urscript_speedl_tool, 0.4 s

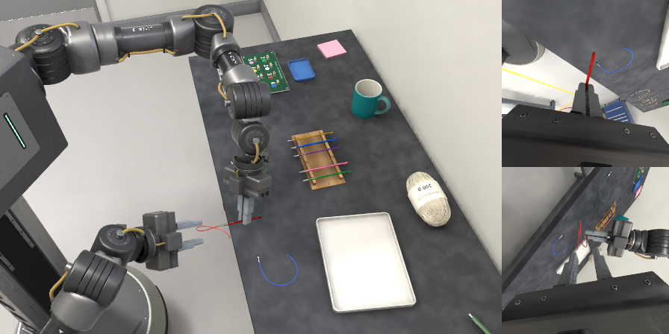R -143 898 538, 63 58 52, -4 -64 77, 28. L -42 980 625, -8 86 -50, 75 -28 -60, 3. Camera 1081, -2 78 62, 100 3 0

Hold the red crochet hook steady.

speedl(in_tool([0.001, 0.000, 0.001, 0.00, 0.00, 1.42]), a=5) # right
rq_move(190) # right
speedl(in_tool([-0.011, -0.001, 0.003, 0.00, 0.00, 0.00]), a=5) # left
rq_move(255) # left
